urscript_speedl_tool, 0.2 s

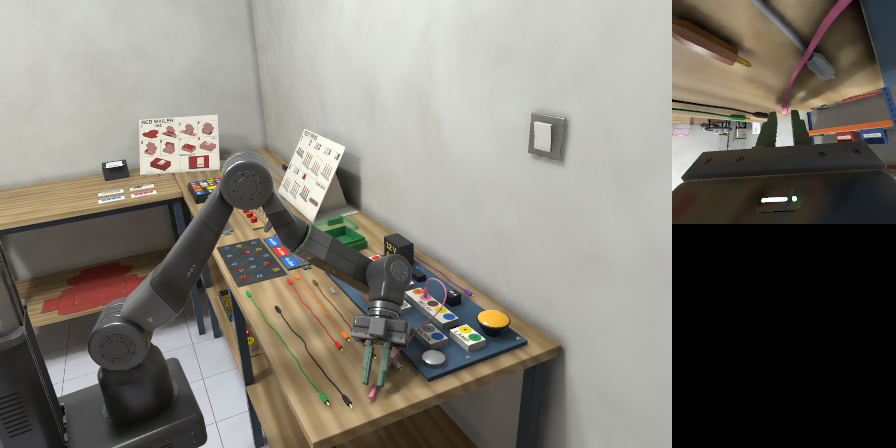R 34 655 777, -23 65 -72, 95 0 -30, 20. Base. Camera 1483, -2 38 92, 100 6 0

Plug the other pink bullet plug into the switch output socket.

speedl(in_tool([0.011, -0.001, 0.050, 0.01, -0.03, -0.01]), a=5)
rq_move(210)
set_base([0.000, 0.000, 0.00])
